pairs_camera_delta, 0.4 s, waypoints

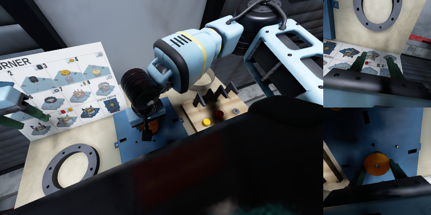R -48 69 421, 0 53 85, -93 31 -20, 66. L -414 44 343, -1 53 85, -93 31 -20, 60. Base. Head -22 58. Camera 448, 0 -53 -85

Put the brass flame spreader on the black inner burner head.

R: position x=+0 y=+2 z=+3 rotation rx=+0.1 ry=-0.1 rz=+0.1 grip=-9 | L: position x=+0 y=+0 z=+0 | base forward=+0 left=+0 turn_left=+0.0 | head pan=+0.1 tilt=+0.0
